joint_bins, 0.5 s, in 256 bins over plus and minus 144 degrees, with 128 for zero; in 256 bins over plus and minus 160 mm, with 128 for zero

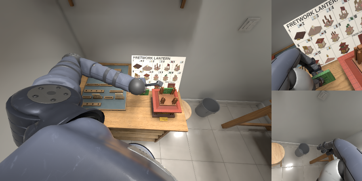R joints -20 132 28 111 101 -50 46, 530 -289 531, 0 0 -100, 100 0 0, 96, tips 15 -12 123, 21 106 124, 4 106 125, -13 107 122, -28 104 102. L joints 54 55 -86 132 19 -92 119, 441 207 226, 13 -15 -98, -80 -60 -2, 1, tips 15 -37 124, 24 -53 125, 6 -54 126, -10 -43 56, -22 -42 51. Torso joints 898. Base. Head 35 56. Camera 108 41 767, 46 32 -83, 58 -82 0

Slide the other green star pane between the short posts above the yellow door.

128 128 128 128 128 128 128 255 128 128 128 128 128 128 128 128 128 128 128 128 128 128 128 136 111 132 122 137 116 128 0 128 128 128 128 128 128 128 128 128 128 128 128 128 128 128 128 128 128 128 128 128
